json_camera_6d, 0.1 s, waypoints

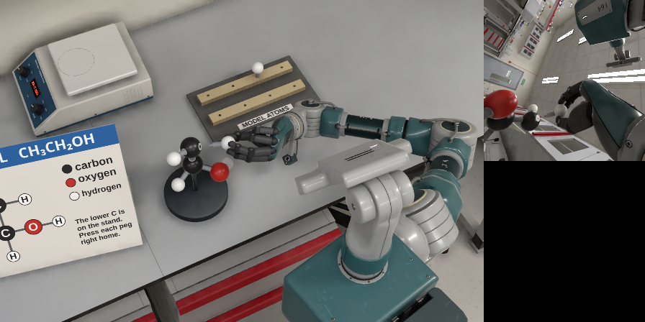R -19 -37 1604, -96 -6 -26, 18 56 -81, 22, tips 14 27 124, 24 64 126, 6 64 125, -10 42 57, -22 41 52. Camera 1528, -1 -56 -83
{"arm": {"position": [-0.019, -0.037, 1.604], "rotation": [-0.191, 0.826, 0.530, 0.180, 0.560, -0.809], "gripper": 0.022, "thumb": [0.014, 0.027, 0.124], "index": [0.024, 0.064, 0.126], "middle": [0.006, 0.064, 0.125], "ring": [-0.010, 0.042, 0.057], "little": [-0.022, 0.041, 0.052]}}

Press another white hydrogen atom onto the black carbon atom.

{"arm": {"position": [-0.019, -0.037, 1.603], "rotation": [-0.190, 0.827, 0.529, 0.178, 0.559, -0.810], "gripper": 0.007, "thumb": [0.015, 0.036, 0.122], "index": [0.023, 0.057, 0.124], "middle": [0.007, 0.062, 0.124], "ring": [-0.010, 0.043, 0.057], "little": [-0.021, 0.041, 0.052]}}
